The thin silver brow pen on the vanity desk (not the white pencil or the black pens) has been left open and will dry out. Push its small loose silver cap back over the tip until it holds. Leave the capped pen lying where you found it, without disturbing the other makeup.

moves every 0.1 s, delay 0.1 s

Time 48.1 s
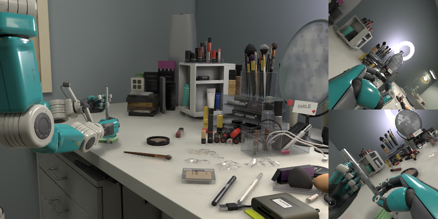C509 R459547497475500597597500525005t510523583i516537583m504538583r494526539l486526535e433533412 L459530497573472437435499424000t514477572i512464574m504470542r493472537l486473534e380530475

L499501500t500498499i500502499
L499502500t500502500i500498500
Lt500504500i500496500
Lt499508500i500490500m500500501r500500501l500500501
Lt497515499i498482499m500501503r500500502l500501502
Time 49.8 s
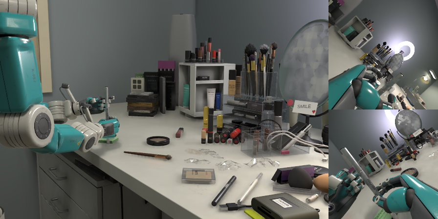C509 R459547497475500597597500525005t509523582i516537583m503538583r494527539l486527535e433533412 L457531499573472437435499424024t510493572i510446573m504471549r493474543l486474539e380530475

R508482479486504501500 L483498512
R515485472484505501500 L483493512
R522491470483506501500e487499493 L485490511
R527496470483506502500e503499490 L489490510
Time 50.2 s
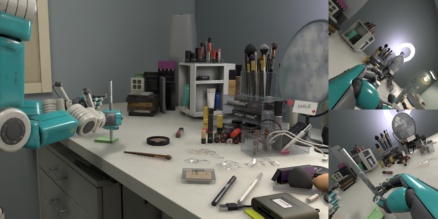C509 R464541488481519596598506518005t509523582i516537583m503538583r494527539l486527535e424532407 L450530504573472437435499424024t510493572i510446573m504471549r493474543l486474539e376530477

R529499470483506502500e517499486 L492492507
R531500469483506502500e526498482 L496495503
R532500469484506501500e529497483
R533500468484506501500
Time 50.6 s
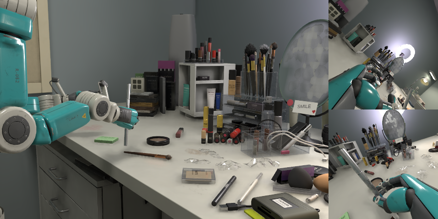C509 R477542475488542590599512508005t509523582i516537583m503538583r494527539l486527535e429532401 L448527507573472437435499424024t510493572i510446573m504471549r493474543l486474539e373529479

R533500467483505501500 L499499499
R534500467483505502500
R534500467484506502500
R534500467484506501500
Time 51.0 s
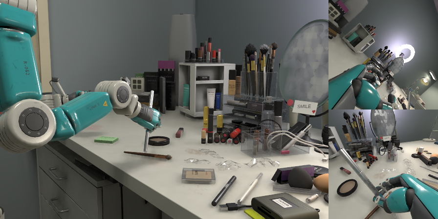C509 R492542461494563578599514497005t509523582i516537583m503538583r494527539l486527535e440529395 L448527507573472437435499424024t510493572i510446573m504471549r493474543l486474539e372529479

R535501467483505501500
R535501467483505501500
R534500468483506501500
R533500468483506501500
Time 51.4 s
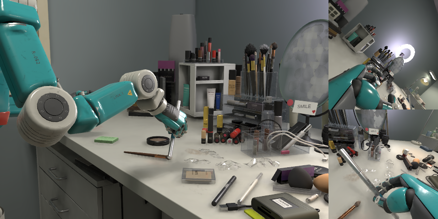C509 R507543447498580561598514485005t509523582i516537583m503538583r494527539l486527535e451524391 L448527507573472437435499424024t510493572i510446573m504471549r493474543l486474539e372529479

R533501468483506501500
R532502469484506502500t502510497i498495498r500501499
R530504471484505502500
R528509473483505501500
